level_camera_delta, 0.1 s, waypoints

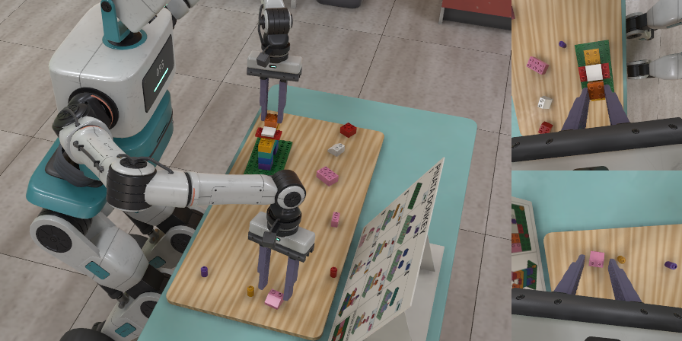R 40 1291 1093, -7 99 -12, -87 0 50, 49. L 40 1223 1601, -3 99 -13, -97 0 23, 30. Base. Camera 1348, 0 66 75, 100 0 0

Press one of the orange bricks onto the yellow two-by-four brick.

R500500500 L500503497500499500490
